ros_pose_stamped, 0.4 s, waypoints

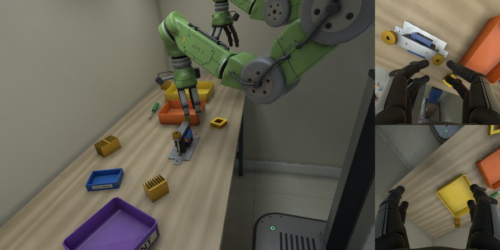R 408 -431 229, 0 0 -100, 55 84 0, 126, tips 18 -74 147, 18 74 147, -18 74 147, -18 -74 147. L 446 -20 113, -6 -3 -100, 45 -89 0, 34, tips 18 25 146, 18 -25 146, -18 -25 146, -18 25 146. Base. Camera 212 621 435, 32 -81 -49, -95 -31 -11
right_pose: {position: {x: 0.4078, y: -0.4310, z: 0.2286}, orientation: {x: -0.285, y: -0.959, z: -0.001, w: 0.002}}
right_gripper: {position: 0.1261}
right_thumb: {thumb_x: 0.0184, thumb_y: -0.0738, thumb_z: 0.1467}
right_index: {index_x: 0.0184, index_y: 0.0737, index_z: 0.1467}
right_middle: {middle_x: -0.0184, middle_y: 0.0737, middle_z: 0.1467}
right_ring: {ring_x: -0.0184, ring_y: -0.0737, ring_z: 0.1467}
left_pose: {position: {x: 0.4462, y: -0.0202, z: 0.1126}, orientation: {x: 0.972, y: 0.232, z: -0.034, w: 0.008}}
left_gripper: {position: 0.0339}
left_thumb: {thumb_x: 0.0184, thumb_y: 0.0252, thumb_z: 0.1464}
left_index: {index_x: 0.0184, index_y: -0.0248, index_z: 0.1465}
left_middle: {middle_x: -0.0184, middle_y: -0.0248, middle_z: 0.1465}
left_ring: {ring_x: -0.0184, ring_y: 0.0249, ring_z: 0.1465}
base: {forward: 0.0000, left: 0.0000, turn_left: 0.000}

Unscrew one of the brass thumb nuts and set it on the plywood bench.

right_pose: {position: {x: 0.4081, y: -0.4311, z: 0.2287}, orientation: {x: -0.285, y: -0.959, z: -0.001, w: 0.002}}
right_middle: {middle_x: -0.0184, middle_y: 0.0736, middle_z: 0.1467}
left_pose: {position: {x: 0.4464, y: -0.0201, z: 0.0928}, orientation: {x: 0.974, y: 0.223, z: -0.034, w: 0.008}}
left_gripper: {position: 0.0125}
left_thumb: {thumb_x: 0.0184, thumb_y: 0.0162, thumb_z: 0.1459}
left_index: {index_x: 0.0184, index_y: -0.0147, index_z: 0.1465}
left_middle: {middle_x: -0.0184, middle_y: -0.0147, middle_z: 0.1465}
left_ring: {ring_x: -0.0184, ring_y: 0.0148, ring_z: 0.1465}
base: {forward: -0.0001, left: 0.0001, turn_left: 0.000}
